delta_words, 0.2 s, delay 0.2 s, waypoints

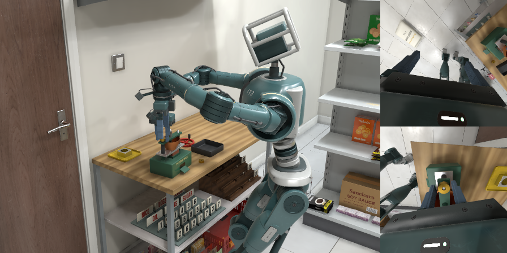R -128 718 1740, 0 100 0, -94 0 35, 37. L -101 550 1418, 0 100 0, 11 0 99, 110. Base. Camera 904, 0 35 93, 100 0 0

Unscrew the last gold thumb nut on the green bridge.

R down 1 tipaway 1 cw 53 L down 1 B500500500
